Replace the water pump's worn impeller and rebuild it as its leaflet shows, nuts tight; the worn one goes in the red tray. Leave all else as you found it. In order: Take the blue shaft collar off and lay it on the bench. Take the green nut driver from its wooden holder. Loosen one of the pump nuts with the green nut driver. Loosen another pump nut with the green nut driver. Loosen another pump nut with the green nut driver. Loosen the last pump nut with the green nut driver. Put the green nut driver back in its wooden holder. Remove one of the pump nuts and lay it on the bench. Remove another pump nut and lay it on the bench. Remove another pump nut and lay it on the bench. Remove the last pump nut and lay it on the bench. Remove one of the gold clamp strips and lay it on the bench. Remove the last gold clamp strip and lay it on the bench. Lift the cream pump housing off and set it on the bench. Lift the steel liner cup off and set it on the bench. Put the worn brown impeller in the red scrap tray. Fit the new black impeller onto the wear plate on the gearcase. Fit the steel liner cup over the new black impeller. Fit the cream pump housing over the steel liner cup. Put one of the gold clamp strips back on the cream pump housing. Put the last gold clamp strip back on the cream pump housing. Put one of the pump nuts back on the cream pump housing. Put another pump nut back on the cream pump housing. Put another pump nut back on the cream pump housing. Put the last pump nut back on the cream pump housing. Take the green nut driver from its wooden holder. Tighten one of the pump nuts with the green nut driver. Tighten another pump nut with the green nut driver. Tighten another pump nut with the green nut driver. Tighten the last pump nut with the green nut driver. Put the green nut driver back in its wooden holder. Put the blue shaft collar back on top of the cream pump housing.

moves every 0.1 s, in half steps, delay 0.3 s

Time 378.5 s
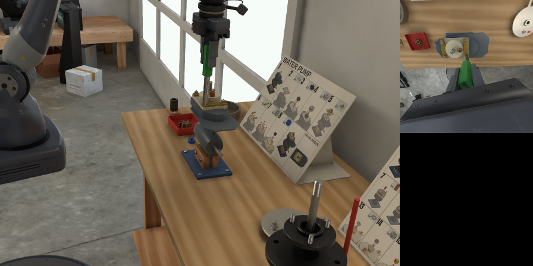C526 R508592547500600500545500411026e424523537

R500498498500618500500
R498498498500618500500
R498498498498620500500
R498498498498618498500
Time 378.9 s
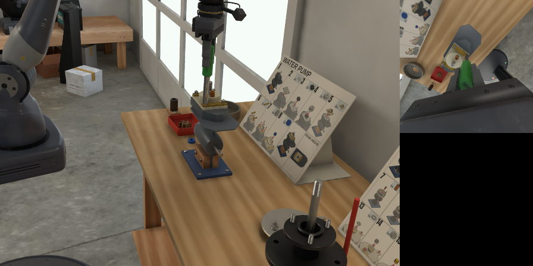C526 R508592547500600500460500408026e424522537

R498498498498618500500
R498498498500618498500
R498498498498620498500
R498498500498620498500
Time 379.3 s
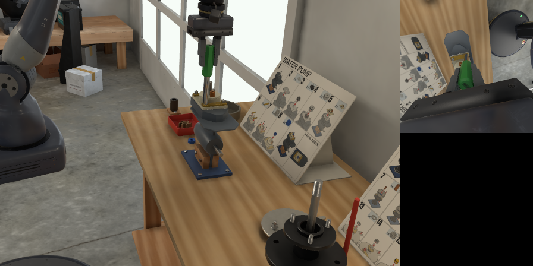C526 R508592547500600500404500473026e424522537

R498498500498620500500
R498498498500618498500
R498498498500610498500
R498492500500564500500
